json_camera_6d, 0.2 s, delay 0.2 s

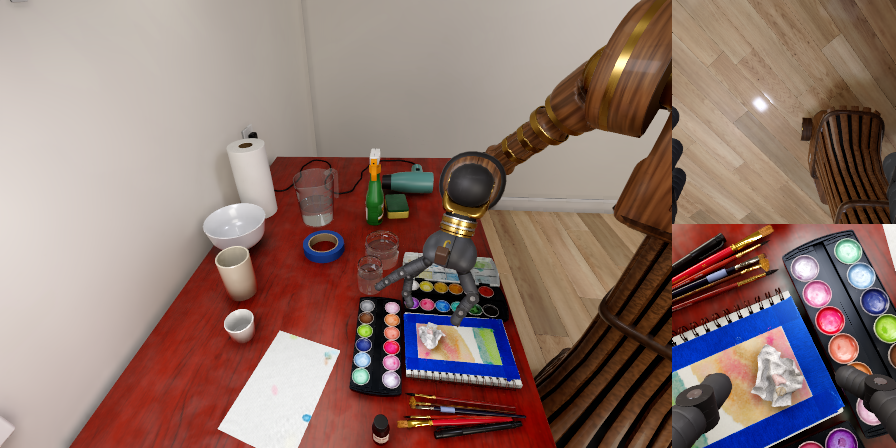R 180 156 612, -23 96 18, -88 -28 38, 68, tips 0 -44 145, 23 103 129, 0 42 147, -23 103 129. L 556 257 43, 6 81 58, -58 -44 68, 126, tips 0 76 145, 23 -74 147, 0 -74 147, -23 -74 147. Camera 1338, -6 -81 -58
{"right": {"position": [0.180, 0.156, 0.612], "rotation": [-0.412, 0.071, -0.909, -0.883, -0.280, 0.378], "gripper": 0.068, "thumb": [0.000, -0.044, 0.145], "index": [0.023, 0.103, 0.129], "middle": [0.000, 0.042, 0.147], "ring": [-0.023, 0.103, 0.129]}, "left": {"position": [0.556, 0.257, 0.043], "rotation": [-0.809, 0.384, -0.445, -0.584, -0.443, 0.680], "gripper": 0.126, "thumb": [0.000, 0.076, 0.145], "index": [0.023, -0.074, 0.147], "middle": [0.000, -0.074, 0.147], "ring": [-0.023, -0.074, 0.147]}}

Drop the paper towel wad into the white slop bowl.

{"right": {"position": [0.181, 0.167, 0.619], "rotation": [-0.412, 0.072, -0.908, -0.883, -0.279, 0.378], "gripper": 0.058, "thumb": [0.000, -0.039, 0.145], "index": [0.023, 0.102, 0.129], "middle": [0.000, 0.037, 0.147], "ring": [-0.023, 0.102, 0.129]}, "left": {"position": [0.557, 0.257, 0.043], "rotation": [-0.809, 0.383, -0.446, -0.585, -0.444, 0.679], "gripper": 0.126, "thumb": [0.000, 0.076, 0.145], "index": [0.023, -0.074, 0.147], "middle": [0.000, -0.074, 0.147], "ring": [-0.023, -0.074, 0.147]}}
